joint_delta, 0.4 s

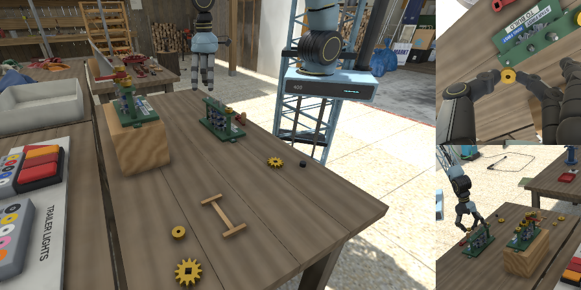R joints 45 12 -12 124 4 45 -74, 334 -412 193, 0 1 -100, 97 23 0, 22, tips 0 -24 175, 30 95 176, 0 21 177, -30 95 176. Torso joints 450. Base. Camera 1179 -36 436, -79 -31 -52, -36 93 -2

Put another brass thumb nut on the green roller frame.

R501511500509500474493485t500513495i500500500m500480492r500500500 B500500500
